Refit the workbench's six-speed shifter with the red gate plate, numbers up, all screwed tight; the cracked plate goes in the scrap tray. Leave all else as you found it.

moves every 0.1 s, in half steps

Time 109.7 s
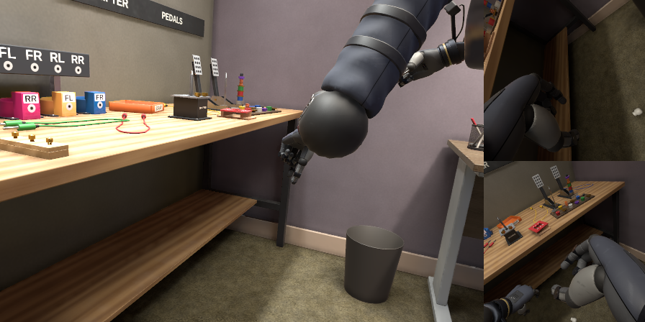C513 R593495487420558482478500597017t515525625i515569625m506544574r490540566l479539560e689523444 L536562475475597498503499400030t515485624i515422626m507456574r490459566l478461559e531516373

L507586548500500532500
L507586550501500530500
L507586550501500530500
L505582547502500529500
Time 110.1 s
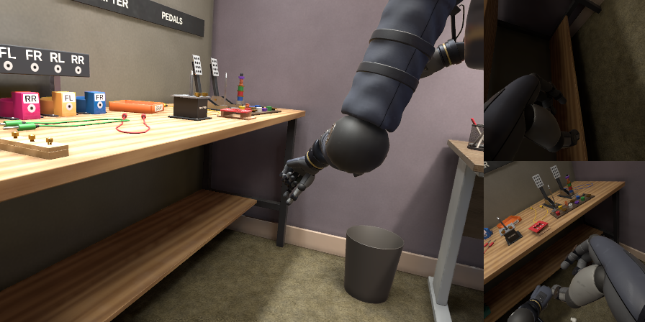C513 R593495487420558482478500597017t515525625i515569625m506544574r490540566l479539560e689523444 L537583487450587498503500400030t515485624i515422626m507456574r490459566l478461559e545524385

L505568536501500524500
L503548525500498517500
L501526513
L500508504502500501500
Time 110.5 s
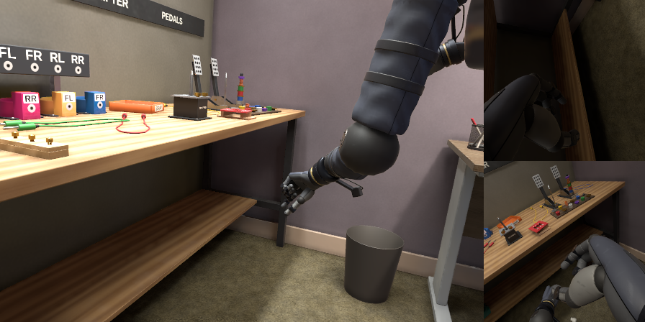C513 R593495488420558482478500597017t515525625i515569625m506544574r490540566l479539560e689523444 L537592492441581497504500400030t515485624i515422626m507456574r490459566l478461559e553526394

hold
L499500497500500500500
hold
R500504500 L500504500
R500510500e502510501 L500510500e498510499
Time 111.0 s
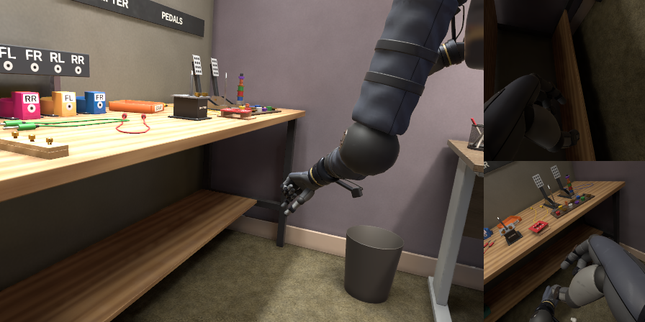C513 R593495487420558482478500597017t515525625i515569625m506544574r490540566l479539560e689523444 L537592492441581498504500400030t515485624i515422626m507456574r490459566l478461559e553526394

R500516500e499518502 L500516500e496518499
R500520500e499524502 L498522499e498524499
R500526500e499528502 L500526500e499528497
R500534500e499536502 L501534498e501536498
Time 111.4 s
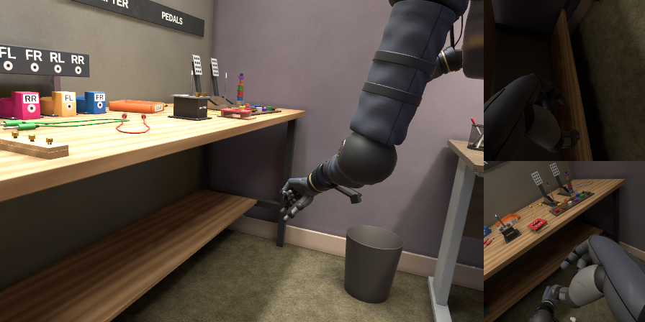C513 R593499487420558482478500597017t515525625i515569625m506544574r490540566l479539560e689529444 L537596492441581498504500400030t515485624i515422626m507456574r490459566l478461559e553532394

R500540500e500540500 L501540498e500540500
R500544500e501542496 L500544500e502540501
R500550500e505542493 L499548502e503540503
R500546500e504542495 L500546500e501540503
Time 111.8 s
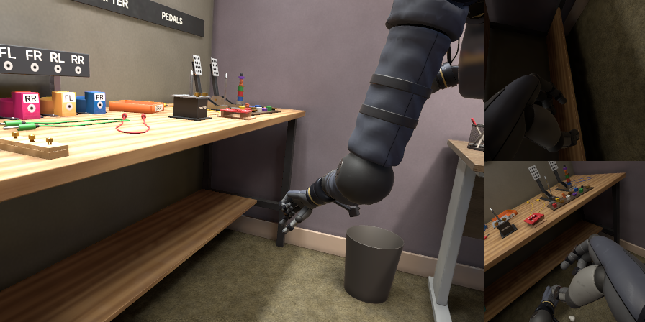C513 R593510487420558482478500597017t515525625i515569625m506544574r490540566l479539560e690538443 L537607492441581498504500400030t515485624i515422626m507456574r490459566l478461559e553541394

R500542500e501540498 L500542500e500540500
R500538500e500540500 L500540500e500540500
R500538500e500540500 L500538500e500540500
R500538500e500540500 L500538500e500540500
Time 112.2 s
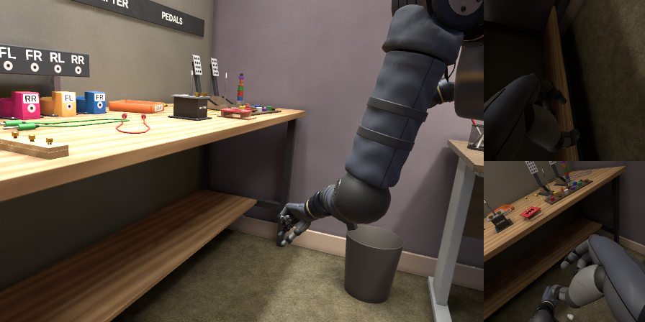C513 R593519488420558482478500597017t515525625i515569625m506544574r490540566l479539560e690547443 L537616492441581498504500400030t515485624i515422626m507456574r490459566l478461559e553549394

R501540498e500540500 L500540500e500540500
R501538498e499540502 L500538500e500540500
R500540500e500540500 L500540500e500540500
R500538500e499540502 L500540500e500540500
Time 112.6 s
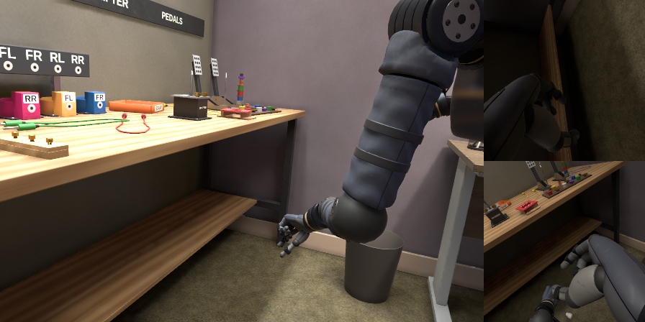C513 R593528487420558482478500597017t515525625i515569625m506544574r490540566l479539560e690556443 L537625492441581498504500400030t515485624i515422626m507456574r490459566l478461559e553558394

R500540500e500540500 L500540500e500540500
R500540500e500540500 L500538500e500540500
R500540500e500540500 L500538500e500540500
R500538500e499540502 L500538500e500540500
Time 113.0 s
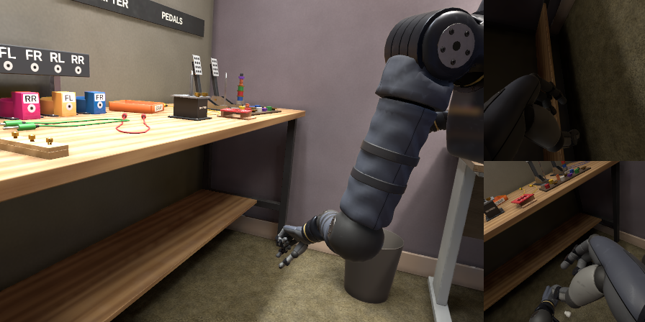C513 R593537487420558482478500597017t515525625i515569625m506544574r490540566l479539560e690565443 L537634492441581498504500400030t515485624i515422626m507456574r490459566l478461559e553567394

R500540500e500540500 L500542500e500540500
R500540500e500540500 L500542500e500540500
R500540500e500540500 L502538501e500540500
R500538500e500540500 L500538500e500540500
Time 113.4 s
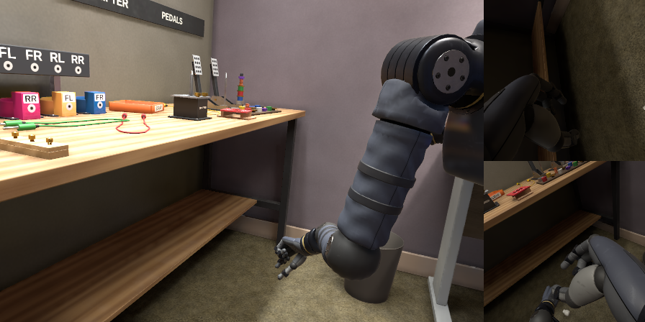C513 R593546487420558482478500597017t515525625i515569625m506544574r490540566l479539560e690574443 L537643492441581498504500400030t515485624i515422626m507456574r490459566l478461559e553576394

R500538500e499540502 L500538500e498540499
R500542500e500540500 L501542498e500540500
R500540500e501540498 L500540500e500540500
R500538500e500540500 L500538500e500540500
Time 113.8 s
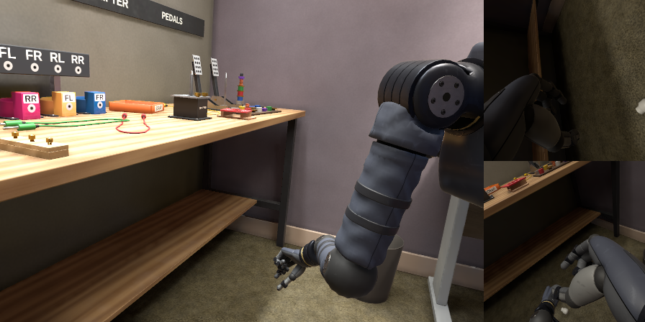C513 R593555487420558482478500597017t515525625i515569625m506544574r490540566l479539560e690582443 L537652492441581498504500400030t515485624i515422626m507456574r490459566l478461559e553585394

R500536500e499540502 L500536500e500540500
R500540500e500540500 L500540500e500540500
R500540500e500540500 L500540500e500540500
R500540500e500540500 L500540500e500540500
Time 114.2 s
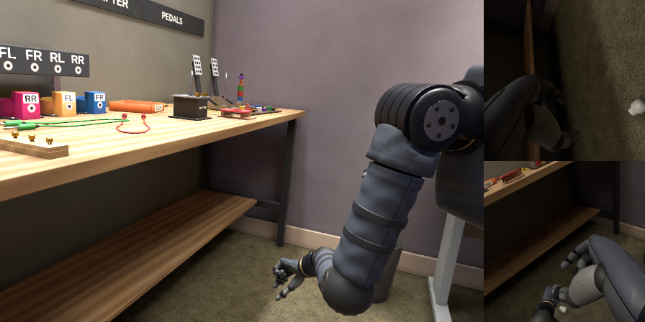C513 R593564487420558482478500597017t515525625i515569625m506544574r490540566l479539560e690591443 L537661492441581498504500400030t515485624i515422626m507456574r490459566l478461559e553594394

R500540500e500540500 L500540500e500540500
R500540500e500540500 L500540500e500540500
R500540500e500540500 L500540500e500540500
R500538500e499540502 L500538500e500540500
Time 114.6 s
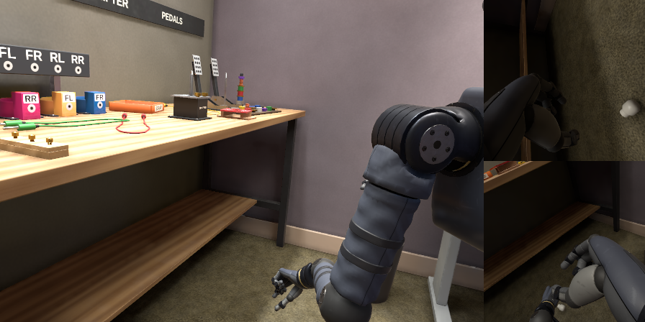C513 R593573487420558482478500597017t515525625i515569625m506544574r490540566l479539560e690600443 L537670492441581498504500400030t515485624i515422626m507456574r490459566l478461559e553603394

R500538500e500540500 L500538500e500540500
R501538498e500540500 L500540500e500540500
R501542498e501540498 L500542500e500540500
R500542500e500540500 L500540500e500540500
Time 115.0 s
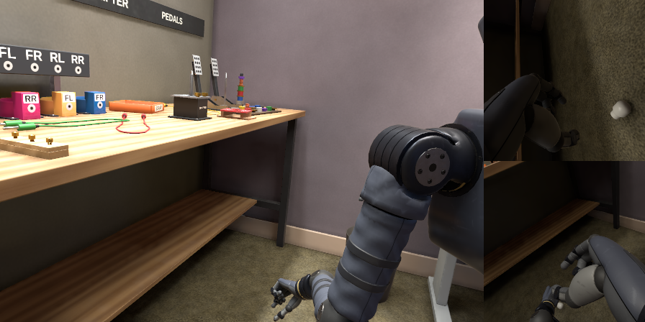C513 R593582487420558482478500597017t515525625i515569625m506544574r490540566l479539560e690609443 L537679492441581498504500400030t515485624i515422626m507456574r490459566l478461559e553612394

R500540500e500540500 L500538500e500540500
R500538500e499540502 L500538500e500540500
R500536500e499540504 L500536500e498540499
R500530500e495538507 L500532500e497540497
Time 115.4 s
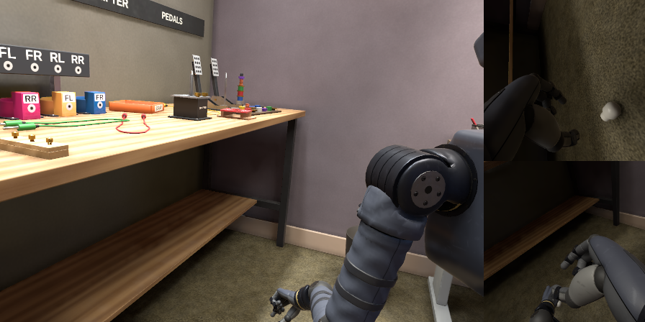C513 R593591487420558482478500597017t515525625i515569625m506544574r490540566l479539560e690618443 L537687492441581498504500400030t515485624i515422626m507456574r490459566l478461559e553621394

R500524500e495532509 L501524498e497534497
R500518500e499522504 L498518499e499522497
R500512500e500512500 L500512500e500512500
hold
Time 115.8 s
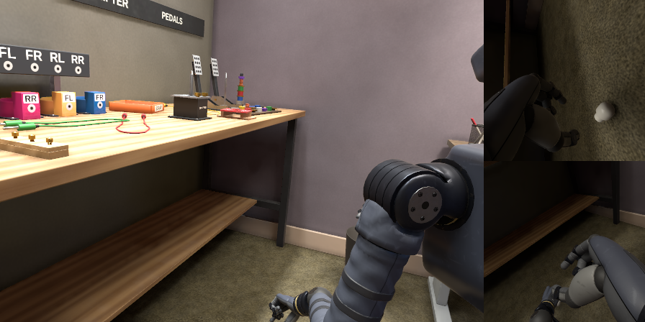C513 R593595487420558482478500597017t515525625i515569625m506544574r490540566l479539560e689623444 L537692492441581498504500400030t515485624i515422626m507456574r490459566l478461559e553626393

hold
hold
hold
L495524502
L492548503
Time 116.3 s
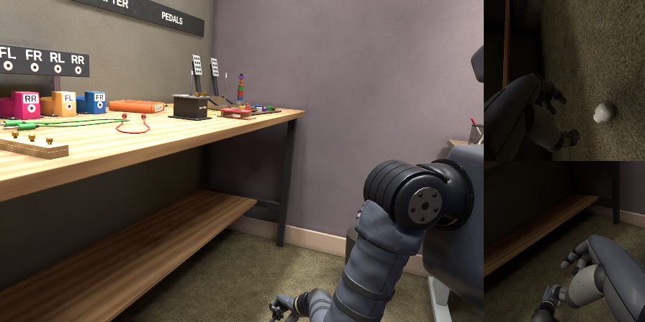C513 R593595487420558482478500597017t515525625i515569625m506544574r490540566l479539560e689623444 L536694492441581498504500400030t515485624i515422626m507456574r490459566l478461559e553627394

L492566505e507500531
L491572507500498500500e498496544
L490562505e498496540
L489546502
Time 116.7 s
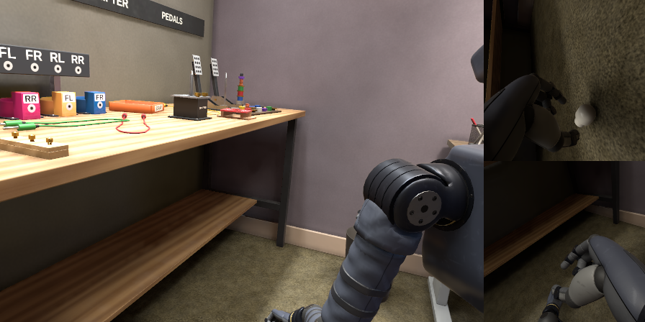C513 R593595487420558482478500597017t515525625i515569625m506544574r490540566l479539560e689624444 L534708493441581497505500400030t515485624i515422626m507456574r490459566l478461559e553626402

L489534500
L489528500
L490526498
L491524501
